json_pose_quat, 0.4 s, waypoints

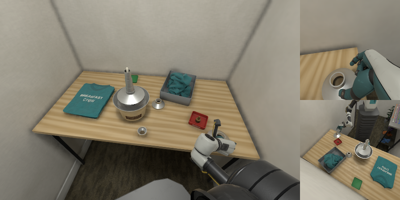R 221 -535 92, 46 -54 -71, -76 -65 0, 46, tips 15 5 124, 15 88 125, 6 43 74, -10 40 66, -21 39 60. Base. Head -23 46. Camera 63 -36 751, 64 -27 -72, -39 -92 0
{"arm": {"position": [0.221, -0.535, 0.092], "rotation": [0.160, 0.839, -0.389, 0.346], "gripper": 0.046, "thumb": [0.015, 0.005, 0.124], "index": [0.015, 0.088, 0.125], "middle": [0.006, 0.043, 0.074], "ring": [-0.010, 0.040, 0.066], "little": [-0.021, 0.039, 0.060]}, "base": [0.000, 0.000, 0.000], "head": [-0.399, 0.799]}

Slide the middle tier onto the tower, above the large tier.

{"arm": {"position": [0.243, -0.559, 0.057], "rotation": [0.161, 0.837, -0.392, 0.345], "thumb": [0.015, 0.004, 0.124], "middle": [0.006, 0.044, 0.074], "ring": [-0.010, 0.041, 0.065]}, "head": [-0.397, 0.799]}
